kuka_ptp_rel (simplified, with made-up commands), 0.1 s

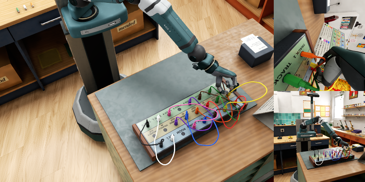R joints -36 64 70 -11 -61, 711 440 94, 74 -12 -67, 17 99 1, 1, tips 15 35 107, 18 56 109, 7 45 63. Torso joints 706. Base. Camera 1245 -135 1147, -56 16 -81, 38 92 -7

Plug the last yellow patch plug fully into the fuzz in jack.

PTP_REL {A1 0.11, A2 -0.19, A3 0.31, A4 -0.13, A5 -0.06}
GRIP(0.0)
